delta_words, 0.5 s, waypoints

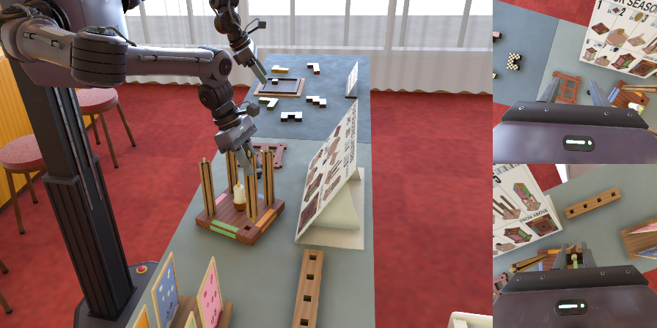R -22 620 955, 37 91 -21, -49 0 -87, 23. L 23 560 1411, 50 87 -2, -3 0 -100, 58. Base. Camera 1694, -3 54 84, 100 6 0

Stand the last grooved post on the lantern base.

R left 20 down 54 away 49 cw 2 close 23 L right 0 B500500500
